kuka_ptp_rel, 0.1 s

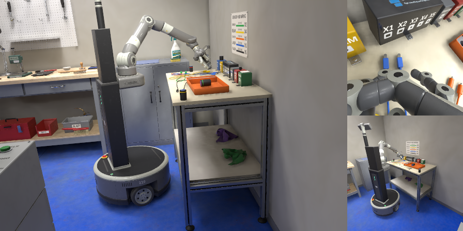R joints -43 46 -45 89 -29 57 144, 709 -38 920, 21 -63 -75, -80 -55 24, 16, tips 0 -17 167, 30 -51 59, 0 22 178, -30 -52 58. Torso joints 660. Base. Camera -406 -2128 1274, 33 89 -30, 93 -37 -8

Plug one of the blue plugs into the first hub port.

PTP_REL {A1 0.12, A2 0.56, A3 0.14, A4 0.15, A5 0.34, A6 -0.69, A7 0.50}
GRIP(15.6)
